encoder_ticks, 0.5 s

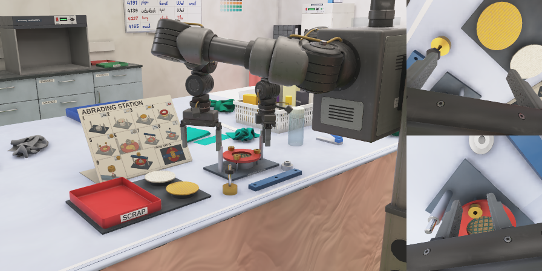R joints 94 13 -114 92 -67 3 118, 527 -118 108, 0 0 -100, -78 63 0, 40. L joints 102 31 -113 104 -71 6 98, 519 234 172, 0 0 -100, 90 44 0, 110. Torso joints 784. Base. Camera -500 1137 596, 72 -64 -28, -67 -74 -2
3120,2197,747,3092,1290,2087,3387,40,3211,2397,757,3226,1243,2121,3164,110,784,0,0,2048

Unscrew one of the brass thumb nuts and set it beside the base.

3077,1968,666,2577,1288,2289,3519,40,3207,2396,756,3224,1245,2118,3163,110,788,0,0,2048
